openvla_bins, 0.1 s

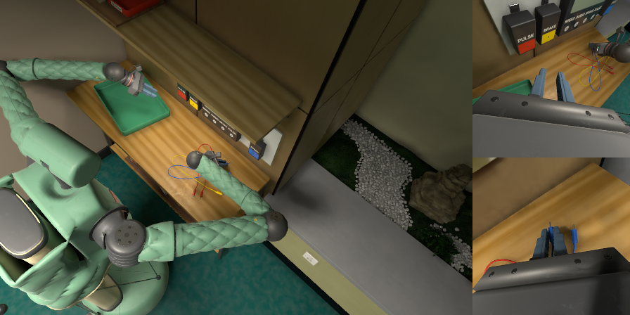R -61 33 1692, 64 10 76, 40 81 -44, 11. L -408 -318 1603, 72 35 59, 2 85 -52, 22. Base. Camera 1501, 10 -52 -85

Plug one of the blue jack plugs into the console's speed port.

120 113 121 129 125 122 0 128 128 128 128 128 128 51 128 128 128
